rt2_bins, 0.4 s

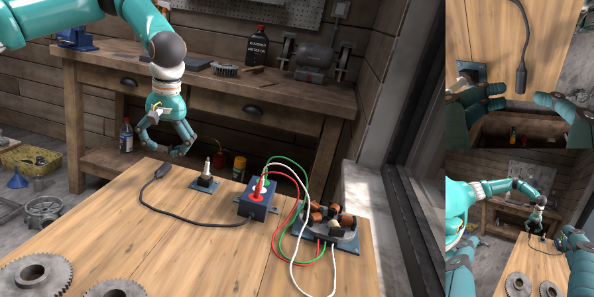R 463 -140 259, -18 98 -8, 94 20 26, 126, tips 0 -75 146, 12 74 147, -12 74 147. L 509 329 62, 0 9 -100, -100 -5 -1, 36, tips 0 28 129, 12 -26 130, -12 -26 131. Base. Camera 811 -322 398, -23 89 -40, 94 30 14

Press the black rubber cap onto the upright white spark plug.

0 128 128 128 128 128 128 0 128 128 128 128 128 128 128 128 128 128 119 94 128 128 126 182 128 128 128 128 128 128 128 128 128 128 128 128
